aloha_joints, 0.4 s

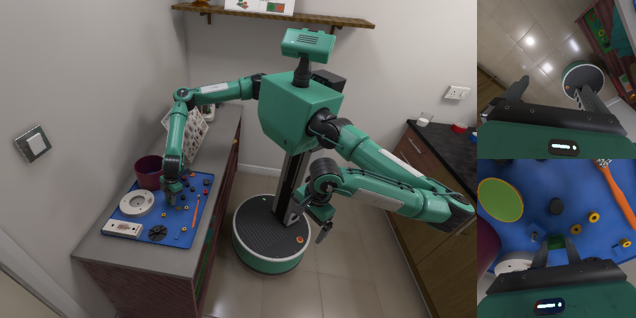R joints 82 22 -108 81 -104 60 47, 671 -79 38, 19 6 -98, -31 95 0, 35. L joints 3 87 13 127 97 -104 38, 390 449 313, 0 0 -100, 0 -100 0, 110. Torso joints 663. Base. Camera 818 675 900, -44 -64 -63, -85 53 7
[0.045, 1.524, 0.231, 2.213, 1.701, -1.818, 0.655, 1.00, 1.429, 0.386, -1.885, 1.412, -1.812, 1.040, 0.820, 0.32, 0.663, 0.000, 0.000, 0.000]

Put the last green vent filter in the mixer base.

[0.046, 1.523, 0.232, 2.214, 1.700, -1.820, 0.655, 1.00, 1.470, 0.406, -1.865, 1.456, -1.789, 1.082, 0.824, 0.23, 0.663, 0.000, 0.000, 0.000]
